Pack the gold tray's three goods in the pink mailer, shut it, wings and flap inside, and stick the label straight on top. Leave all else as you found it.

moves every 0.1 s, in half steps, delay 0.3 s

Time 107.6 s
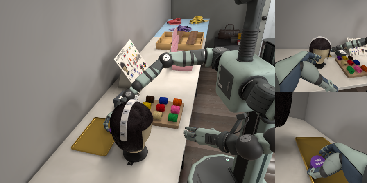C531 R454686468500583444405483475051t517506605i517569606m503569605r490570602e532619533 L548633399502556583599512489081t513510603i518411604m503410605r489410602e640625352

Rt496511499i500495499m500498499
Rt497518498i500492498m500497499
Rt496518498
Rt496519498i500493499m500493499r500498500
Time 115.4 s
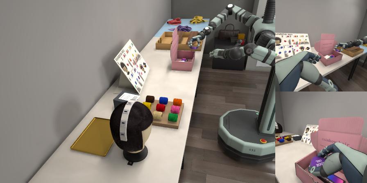C531 R602651671477562426403478512038t517510605i517557605m503565605r489561602e693597734 L624634576535556575587511452081t513510603i518411604m503410605r489410602e690625497

hold
hold
hold
hold
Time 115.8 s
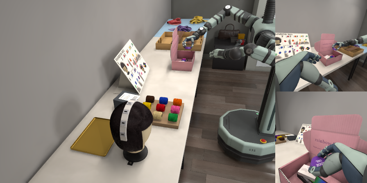C531 R592653676474564428404476514038t517510605i517557605m503565605r489561602e688598731 L624634576535556575587511452081t513510603i518411604m503410605r489410602e691625497

hold
R502498504
hold
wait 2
R491510506515500496500
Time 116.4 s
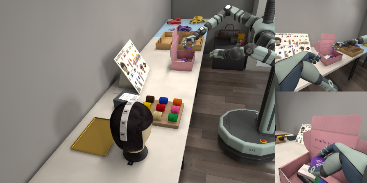C531 R593653676473564428404476514038t517510605i517557605m503565605r489561602e688598731 L624634576535556575587511452081t513510603i518411604m503410605r489410602e691625497

R481526511529502488500
R476544511535502487500t498510499r501499500
R479560510532500488500t498509499i501500500
R487582508520500492500
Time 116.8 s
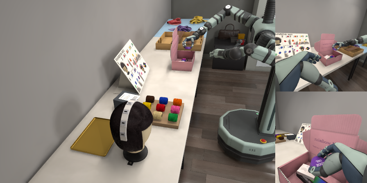C531 R592654677474568431404477513038t517510605i517557605m503565605r489561602e687597730 L624633576535556575587511452081t513510603i518411604m503410605r489410602e691625497

R497594505
R503584502e478558500
R502560501t499507500m501495499r500499500
R502530501t500502500m500498500
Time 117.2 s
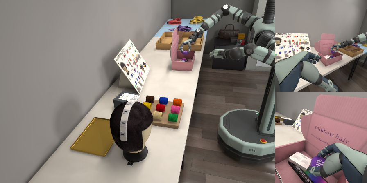C531 R587670679481583447402484509038t517510605i518557605m503565605r490561603e677600723 L624634576535556575587511452081t513510603i518411604m503410605r489410602e691625497

Rt500499500m500501500r500501500
Ri500501500
Rt500499500i500502500m500501500r500502500
Ri500502500m500501500
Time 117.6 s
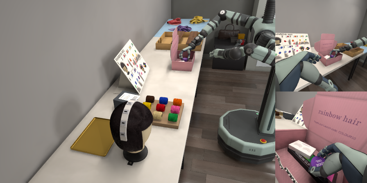C531 R587681680481583447402483510039t517510605i518557605m503565606r489561603e675606723 L624634576535556575587511452081t513510603i518411604m503410605r489410602e691625497

Rt500497500i500504500m500503500r500503500
Rt499495500i500509501m500506500r500508500
Rt497493500i500515501m500508500r500512500
Rt497496500
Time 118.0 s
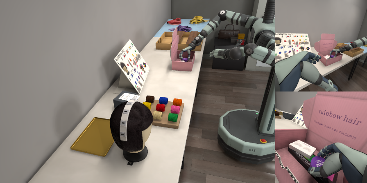C531 R587681680481583447402483510042t517508605i518559605m503567606r489563603e675606723 L624634576535556575587511452081t513510603i518411604m503410605r489410602e691625497

Rt497499500
Rt498501500r500502499
hold
Rm501500500
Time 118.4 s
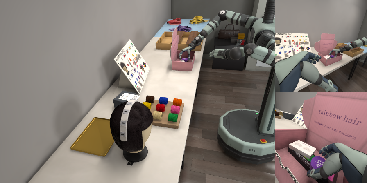C531 R587681680481583447402483510059t514503605i518574606m503575606r489575603e676606723 L624634576535556575587511452081t513510603i518411604m503410605r489410602e691625497

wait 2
R502456501 L471494529497496501500t500497501i500503501m500503500r500503500
R503412502 L439488555496492499500t500492502i500505501r500506500
R504396505t500502500m500499500 L426486568494490498500t500499500i500501500m500501500r500501500
R507402512498502499500t500508500i500498500m500497500r500498500 L426486568494490498500t500498500i500502500m500503500r500502500
R513408531494506498500t500502500i500499500m500498500 L427486569496490499500t500497500i500504500m500505500r500504500
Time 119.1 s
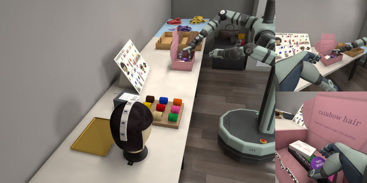C531 R588678680481583447402483510059t513503605i518574606m504575606r489576602e676603723 L621633578534556575587511453081t513510603i518411604m503411605r489411602e688624497

R520416549489508498500t500501500r500496500 L428486568496488499500t500494500i500507500m500506500r500507500
R528428567485510497500t500506500i500496500m500497500 L431486564494488498500t500494500m500505500r500505500
R531436576483512496500t500502500i500499500r500497500 L433486564494490498500t500494500i500505500m500506500r500505500
R532442582483512496500t499503500i500497500m500496500r500496500e559502534 L434488562496490499500t500495500i500506500m500508500r500505500
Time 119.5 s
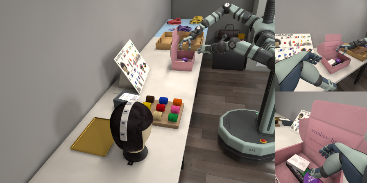C531 R588656682480582446402484512053t513508605i518573606m504573606r489575602e684591725 L605631593530559575590508458077t513505604i518416605m503415605r490415602e667618501

R530442580481512497500t499502500i500497500m500496500r500495500 L437488559496490499500t500494500i500506500m500506500r500506500
R530440580481512497500m500496500 L435488558496490499500t500495500i500506500m500505500r500508500
R532440582483514496500t500503500i500497500m500495500r500496500 L435486558496490499500t500494500i500506500m500506500r500506500
R532440582483514496500t500504500i500496500r500497500 L435488558496490499500i500506500m500508500r500505500e440484568
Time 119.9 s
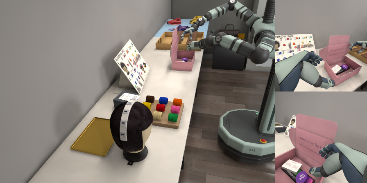C531 R594642698477576439403488522048t513510605i518571606m504570606r489571602e697588732 L590628607525561575593505464062t513498604i518424605m503423605r490422602e649611511

R530444573483512496500t500500499i500498500m500499500r500497500 L442488555496492499500t500495500i500505500m500505500r500505500e447488568
R519466544489506498500t500505499i500496499m500498499 L465494534t500496500i500505500m500505500r500505500e470488545
R507488514497502498500t500501500m500499500 Lt500496500m500504500r500505500e491492518
Rt500505499i500496499m500498499 Lt500496500
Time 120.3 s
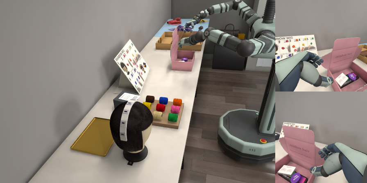C531 R600629715472567431406494533041t513513605i518567606m504565606r489566602e709588737 L575625620521564574596503471048t513492604i518431605m503430605r490430602e636606525

Rt500499500i500499500m499500500 L503498495t500492499i500505499
Rt500499500 Lt499500500i500501500
Ri500501500m500501500 Lt500497500i500501500m500501500
Ri500501500 Lt500502501i500498501m499500500
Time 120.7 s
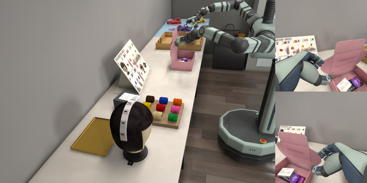C531 R603625721471564429407498536033t513517604i518563605m504563605r489564602e712588737 L570625624520564574596503472038t513486604i518436605m504436605r490436602e633604530

R501500498 L503498499m500499500
Lt500501500m500499500
hold
hold
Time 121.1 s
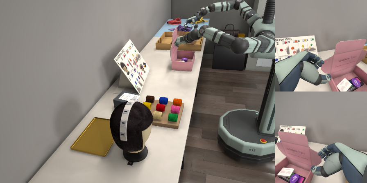C531 R602625721471564429407498536036t512515604i518564605m504564605r489564602e712588737 L570625624519564574596503472036t513485605i518436606m503436605r490436602e632604530

R501532469491502503500t500501500r500498500 L484480528493500510500t500498500i500502500r500502500
R498568441482504505500t501508499i500496500m500498500r500496500 L462462557486500517500t500492499i500505499m500502500r500503500
R497584433479506506500t500501500i500499500m500499500r500499500 L455456571485498519500t500497500i500503500m500503500
R497582433479506506500t500503500i500497500m500496500r500497500 L458458570485498519500t500494499i500504499r500503500
R498580431482506505500t500501500i500496500m500496500r500497500 L467462564487500523500t501485496i500509498m500505499
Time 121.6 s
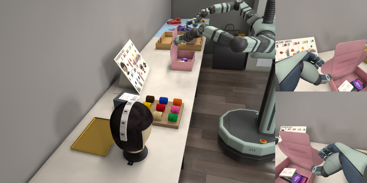C531 R602630716469561427407498537036t512516604i518564605m504564605r489563602e712590738 L568622628517567572596506472035t513484605i518437606m503436605r490437602e631603532

R494580433485504504500t500503500m500496500r500496500 L479472560492502523500t500499500i500502500m500502500r500503500
R491584438491502503500t500503500i500496500m500496500r500496500 L497492555498504525500i500498501m500501500r500503500
R488586449t500503500i500496500m500496500r500496500 L512506551505504525500t500498500i500501500m500502500r500506500e488520514
R492576468t500503500i500496500m500496500 L519514544507502519500t500503501i500500501m500501500r500501500e489526505
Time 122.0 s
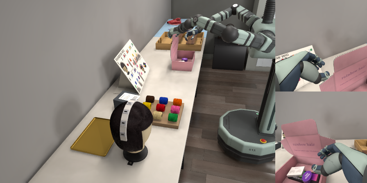C531 R600650700464548420409500541026t513520604i518558605m504559605r489559602e706601740 L559614644504576564594519471016t513472602i517446604m503441605r490440602e625593553

R499560487t500503500m500497500r500498500 L518512534504502512500t500499501i500504500m500504500r500503500e492518509
R502534497t500506499i500497500 L516506520503502507500m500504500
R503510499t501517495i499491497m500495498 Lt500497499m500501500
Rt503526489i499485494m500492497 Lt502482494i500511497m500504499
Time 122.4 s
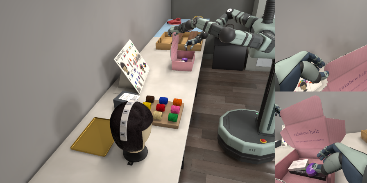C531 R598666693463547420409500542019t513523604i518554605m504555605r489555602e697609739 L561616654495575566589533469020t513476604i517444605m503442605r490444602e624596555

Rt502519492i499489496 Lt503475490i499514495m500506498r500505500
Rt499488504i501507503m500503502 Lt504470484i499518492m500510496
Lt504473483i499519491m500509496
R503502499i501506502 L501498498t503476485i500520490
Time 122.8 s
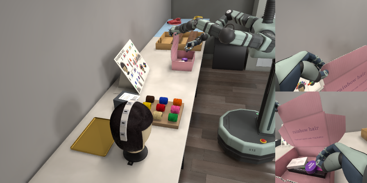C531 R598667693463547420409499542000t514539599i517546602m504549603r490554602e697610738 L562616655495574567589534469006t514467602i518451604m503446605r490446602e624597555

Lt503476485i500523489m501506498r500503500
Rr499500501 Lt503476484i499525487m501507497
Lt503475484m501508497r500503500
Lt503474483i499526487m500508497r500503500
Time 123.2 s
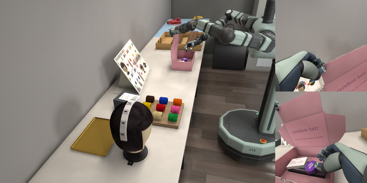C531 R598667693463547420409499542014t513527604i518553605m504553605r490554602e697610738 L562616655495574567589534469000t514460600i517451604m503452602r490451602e623597555

hold
hold
hold
R503504499 L515502496503500514500
R503506499r499500499 L527504492507500529500
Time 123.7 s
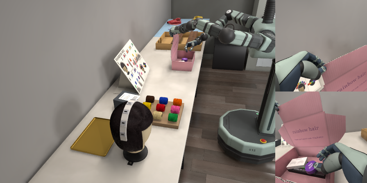C531 R598667693463547420409499542015t513525604i518553605m504553605r490554603e696610738 L562616655495574567589534469000t514460601i517452605m503453603r490455602e623597555

R503508499 L534506489511500534500
R503508499 L531506490511500534500
L527510492511502534500i499526485m501508496
R504508501 L523512494511502534500
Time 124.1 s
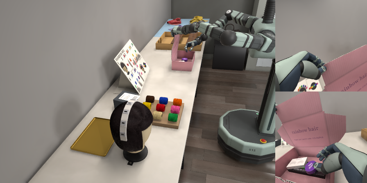C531 R598667693463547420409499542015t513525604i518553605m504553605r490554602e696610738 L565617654485570570583547471000t515460601i517451605m503453603r490455602e624599551

L522514496511502534500
Rr498501501 L521518494511502534500
L519524496509500533500
L518530498508500534500t501476484i499528484e495556504
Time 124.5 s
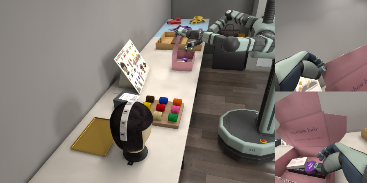C531 R598667693463547420409499542015t513525604i518553605m504553605r490554601e696610738 L570618652469557576569569476000t515460601i517451605m504453603r490455602e625606543

L518540498508502534500
L514552500509502533500
L506564502507500529500t499478486i499530483m499510495
Rr499499500 L499572504504500527500t502477483i499527486m499510495
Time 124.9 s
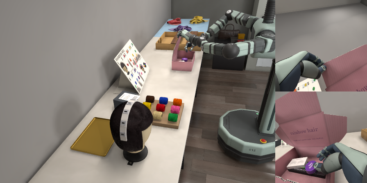C531 R598667693463547420409498542015t513525604i518553605m504553605r489555602e696610738 L574620651455538581546587485000t516458600i517449606m505452604r490455602e625618541

L491574506503500521500
Rr500499500 L488566507503500517500
Rr500499500 L494544506t504474481i499525488
L498524503t505472479m502515493
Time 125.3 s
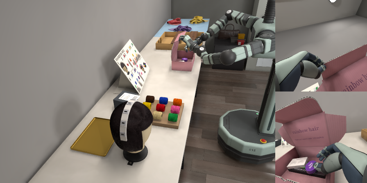C531 R598667693463547420409498542015t513525604i518553605m504553605r489555602e696610738 L575629650449524583529595490000t515458600i517449606m502448605r490455602e624627545

Rr499500500 Li499523489
hold
R503506502t500499500i500501500m500501500 L498510503496502495500t505473481i499521490m500514494
R504494508r498501500 L498498503493502486500t504479487i499517493m500512495
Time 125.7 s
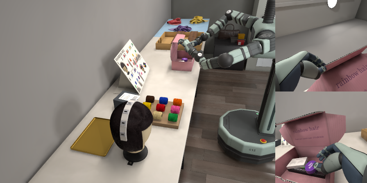C531 R598667693463547420409499542015t513525604i518553605m504553605r490554602e696610738 L574634651447518583523597493000t514460601i517450605m504446605r490455602e623633549

R507480514m500501500 L496484502489500476500t503486493i499511496m500508497
R509470518 L497476501488500471500t501495498i500504499m500503499
R509464518t500499500i500501500m500501500r500502500 L498472499490500469500t500500499i501500500m500499500
R508462517r501501500 L499470497490500469500t500500499i500499500r500499500
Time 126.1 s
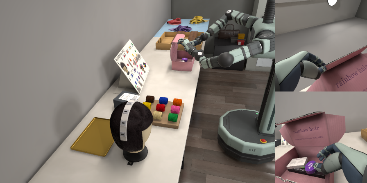C531 R599666694463547420409499541017t513525604i518554605m504554605r489554602e697610738 L574633651449523583529595491000t514461601i517450606m504446605r490455602e623632548

R508462517t500498500i500501500m500502500r501501500 L498468496488500471500e507458476
R505458525503498499500i500501500r501501500 L496468492488500471500m500499500e510456478
R502450533507496497500t500498500i500502500m500502500r501502500 L493470486490500469500t500502500i500499499m500497500r500497500
R495436550516494494500 L487476472491500467500t499511502i500495499m500494500r500492500
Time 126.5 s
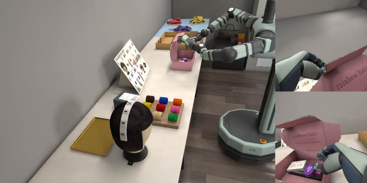C531 R600658699463547420409500542019t513524604i518555605m504555605r489556602e703605740 L573627651457542580551584483003t514462601i517448606m504445605r490455602e625619541

R489424567524492492500i500502500m500501500 L483484460489500466500i500498499m500498500r500493500
R485418572527490489500t500498500m500502500r500501500 L481488456489500466500t499511502i500496500m500496500r500491500
R483422568526490491500i500501500r500501500 L478490457490500464500t499508502
R482436553519492493500i500501500r500501500 L476494464491500463500t499507501i500497500m500497500r500494500
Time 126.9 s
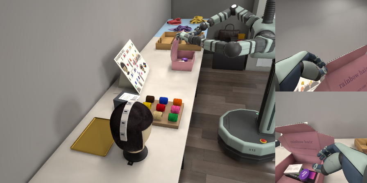C531 R600648708467554423408500539023t513522604i518557605m504557605r490557602e705600740 L571623647467556576567571477011t514467602i517445605m504441605r490450602e627612537

R478456533512496496500 L474496471492502461500t500505501
R475472519507498497500 L474500478494502462500m499501500
R474482509r500501500 L472502481497502462500t500502500
R473484504 L471502483498502463500m500502500
